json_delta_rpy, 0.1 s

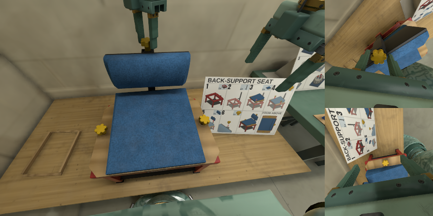R 392 -293 410, 2 1 -100, -100 -1 -2, 110. L 542 -3 435, 0 1 -100, -79 -62 -1, 47. Base. Camera 175 -8 568, 62 -7 -78, -11 -99 0

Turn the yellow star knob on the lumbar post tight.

{"left": {"position": {"x": -0.3, "y": 0.4, "z": -0.2}, "grip": 0.29}}
